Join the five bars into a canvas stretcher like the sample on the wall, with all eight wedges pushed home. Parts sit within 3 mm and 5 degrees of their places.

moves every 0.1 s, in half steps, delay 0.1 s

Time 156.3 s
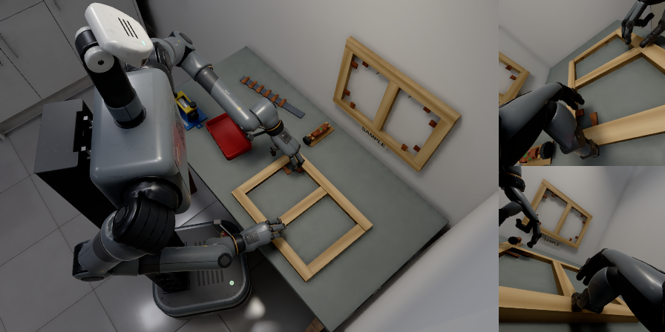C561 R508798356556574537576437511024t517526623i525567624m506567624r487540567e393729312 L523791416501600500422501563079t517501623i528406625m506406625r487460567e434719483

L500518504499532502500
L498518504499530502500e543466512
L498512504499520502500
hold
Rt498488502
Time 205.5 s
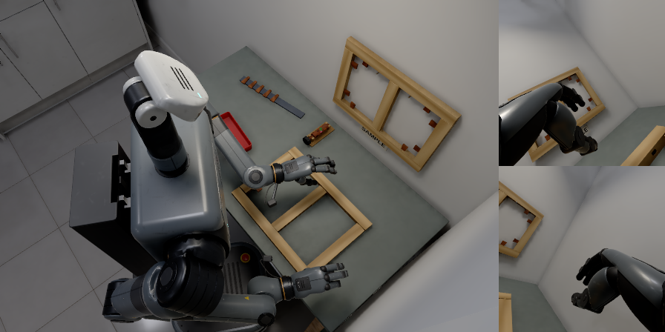C561 R549771312578557526560420494025t517526624i525567624m506568624r487540567e417729287 L551765387576564512438576483066t517494624i527412625m506411624r487460567e443728445

L529504577517468532500e491520475
L520510581516470538500e490522472
L509518580513474543500e488522471
L500522575508480548500e488520468
L490526569506486551500e489520467
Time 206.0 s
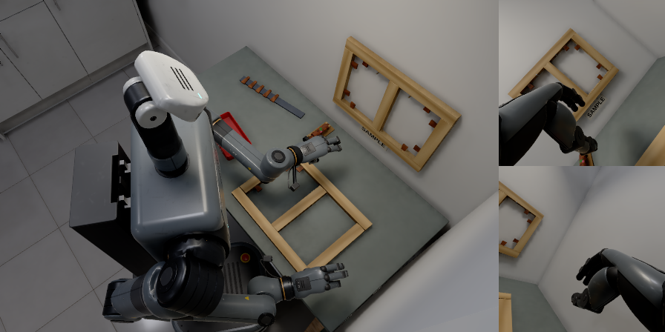C561 R549771312578557526560420494025t517526624i525567624m506568624r487540567e417729287 L555769410543582538420554474066t517494624i527412625m506411624r487460567e441733438

L478530561501494553500e489520467
L471532550496502554500e487518466
L465532540489510553500e487516466
L461532529485518549500e487516466
L458530518482524545500e487516466
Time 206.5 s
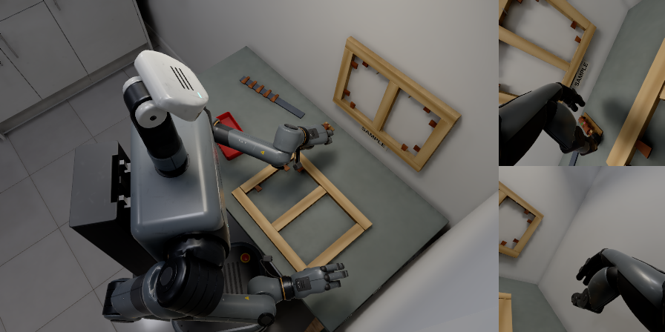C561 R549771312578557526560420494025t517526624i525567624m506568624r487540567e417728287 L547778425499594535404509475066t517494624i527412625m506411624r487460567e437738429

L459522508480530537500e487514466
L463518501477536531500e487510466
L465514497474540522500e488510468
L468508492475540514500e488508468
L472504489476540507500e487508470
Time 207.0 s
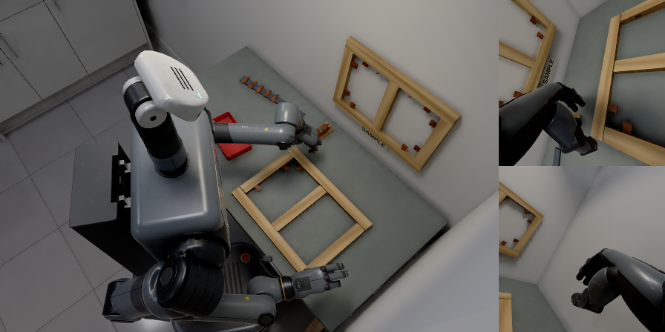C561 R549771312578557526560420494025t517526624i525567624m506568624r487540567e417728287 L536784426481596520403479509066t517494624i527412625m506411624r487460567e434742420

L474500488478540502500e490506472
L479496489480536496500e491504475
L483492489481534492500e490504476
L485492490485530490500e494504478
L489492492486526488500e493502480
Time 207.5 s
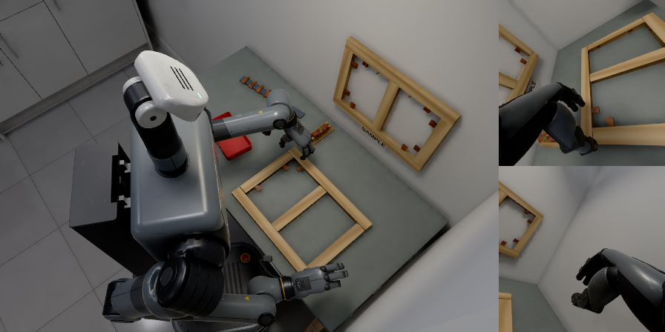C561 R549771312578557526560420494025t517526624i525567624m506568624r487540567e417728287 L530783423488599508412486545066t517494624i527412625m506411624r487460567e430743412

L492490493489522487500e495502484
L494490494492518489500e496502486
L494494494493514492500e497500489
L496496498495510493500e498500495
L498498499
